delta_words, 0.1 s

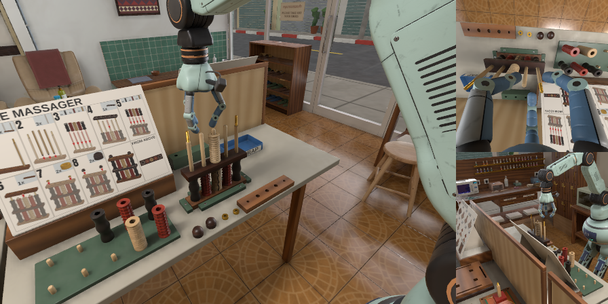R -76 249 546, 0 100 -1, -99 -1 -17, 40, tips 0 -28 146, 25 14 147, -24 14 147. Base. Camera 1360, -1 53 85, 100 2 0

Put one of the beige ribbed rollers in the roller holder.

R right 17 up 12 away 45 cw 2 close 1t500500500i500500500m500500500 B500500500
